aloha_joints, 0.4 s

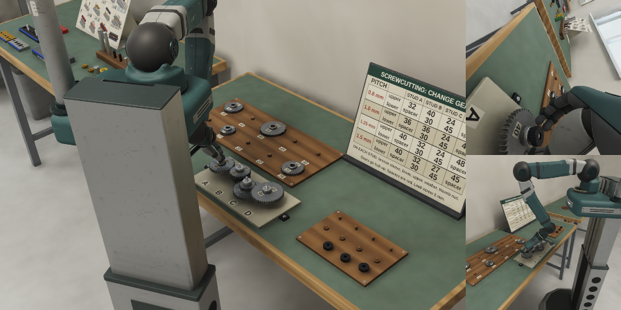R joints -6 87 126 -80 -41, 383 25 69, 31 -37 -88, 79 62 2, 36, tips 15 21 124, 23 72 125, 6 72 125. Torso joints 980. Base. Camera -1077 -696 1173, 75 35 -56, 36 -93 -9
[-0.110, 1.518, 2.201, -1.390, -0.724, 0.37, 0.015, 0.021, 0.124, 0.023, 0.072, 0.125, 0.006, 0.072, 0.125, 0.980, 0.000, 0.000, 0.000]

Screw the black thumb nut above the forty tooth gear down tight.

[-0.109, 1.518, 2.201, -1.389, -0.722, 0.25, 0.015, 0.028, 0.124, 0.023, 0.066, 0.125, 0.006, 0.065, 0.125, 0.980, 0.000, 0.000, 0.000]
